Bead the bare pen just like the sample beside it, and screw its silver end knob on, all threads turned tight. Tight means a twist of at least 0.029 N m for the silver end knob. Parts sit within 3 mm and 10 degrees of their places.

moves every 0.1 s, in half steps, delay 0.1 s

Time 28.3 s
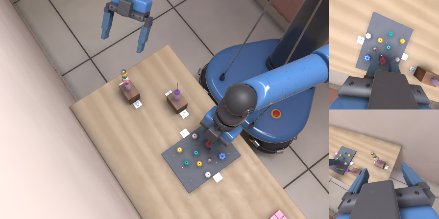C572 R467704361472572437409500541094e552685431 L526741299477595477429500570032e612682346

hold
hold
hold
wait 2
L501512498500496500500
L501524498500494500500
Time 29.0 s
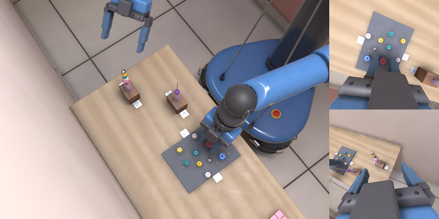C572 R467704361472572437409500541094e552685431 L526742299477594476428500570032e612682345

L502522501500494500500
L502516501500496500500
L500510500
L500504500500498500500
L500500500
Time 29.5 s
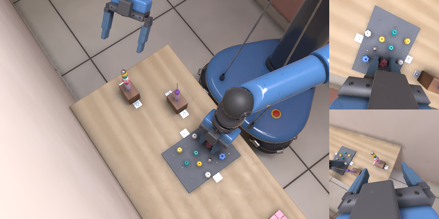C572 R467704361472572437409500541094e552685431 L526747299478595476426500567032e612682345

hold
L500500500500500500468
hold
hold
hold
hold
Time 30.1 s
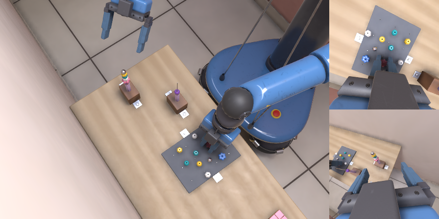C572 R467704361472572437409500541094e552685431 L526747299478595476425500566019e612682345

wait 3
L499474502
L498450506500502500500
L488438519500514500500
L477434533500528500500
L470436540500534500500
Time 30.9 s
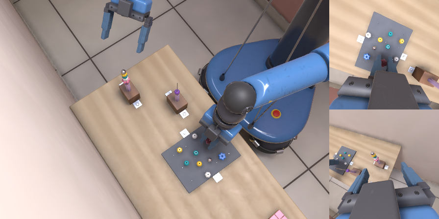C572 R467704361472572437409500541094e552685431 L525738301477594477428500570019e612682346

L466440545500536500500
L466440548500536500500
L466440548501536498500
L468442546501538498500
L468440546500538500500
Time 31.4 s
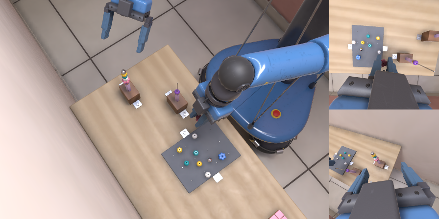C572 R467704361472572437409500541094e552685431 L516721314471594485456500590019e608680347

L466444548500538500500
L466450548500536500500
L465462549502526501500
L466474548502518501500
L474488539
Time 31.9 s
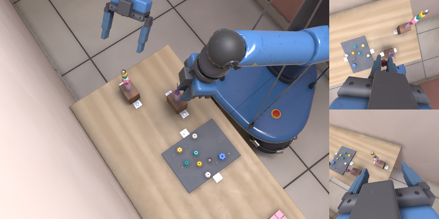C572 R467704361472572437409500541094e552685431 L507707327467594496488500599019e599677348

L483500525
L490502515500500500500
L496500507
L497500503
hold
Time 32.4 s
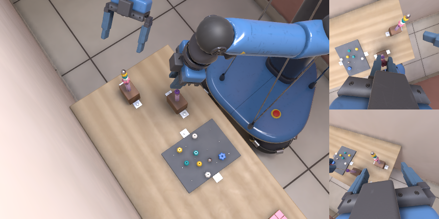C572 R467704361472572437409500541094e552685431 L502705334467594497492500600019e596675349

L500500500
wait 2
L502502501
L500506500
L499508502
L500508500
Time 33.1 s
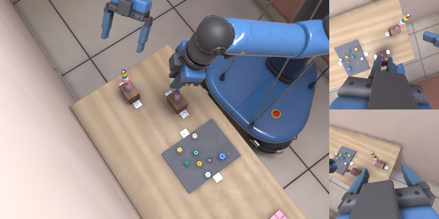C572 R467704361472572437409500541094e552685431 L502706334467594497492500600019e596675349

L502508501
L500506500
L500502500
L500500500
hold
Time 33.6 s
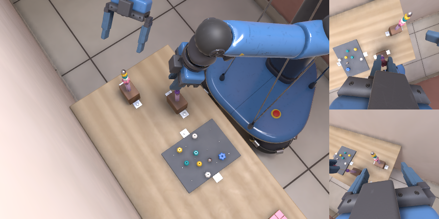C572 R467704361472572437409500541094e552685431 L502708334467594497492500600019e596675349

hold
L500518500
L500536500
L501546498
L501544498500500500500
L500534500
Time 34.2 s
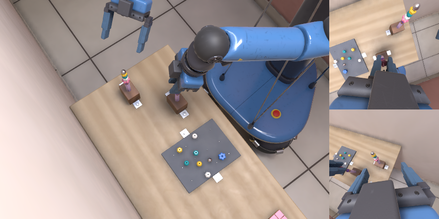C572 R467704361472572437409500541094e552685431 L502716334467594497492500600019e598676350

L500522500
L502512501
L502506501500500500513
hold
hold
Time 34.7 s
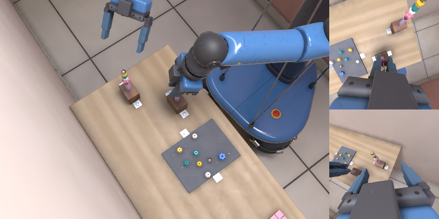C572 R467704361472572437409500541094e552685431 L502721334468595497492500600019e599677350

hold
hold
hold
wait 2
L518484500
L537468500
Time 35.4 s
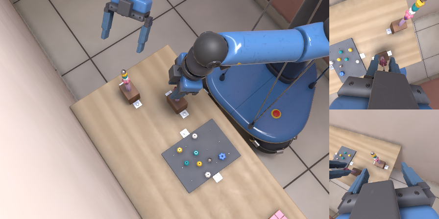C572 R467704361472572437409500541094e552685431 L502721334468595498492500600032e599677350

L553464485
L560470465
L547498437
L527526412500502500497
L516540403
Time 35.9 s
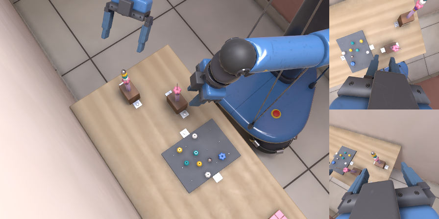C572 R467704361472572437409500541094e552685431 L515716324467594498492500600032e608680348

L513540400499500502500
L515540401
L518540404499500502500
L518542407499502502500
L517546408
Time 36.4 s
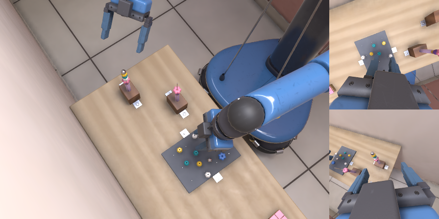C572 R467704361472572437409500541094e552685431 L519727296466594498494500600029e608679339

L513550421499500502500
L512550438
L507538461
L504522480
L502512491497500500497
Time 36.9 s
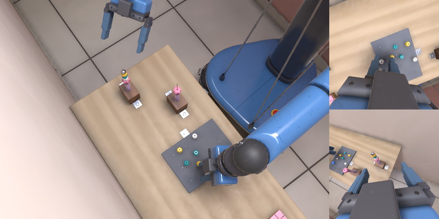C572 R467704360472572437409500541094e552685431 L522740279466594498494500600029e605675330

L501506496
L501502498500500500500
hold
hold
hold
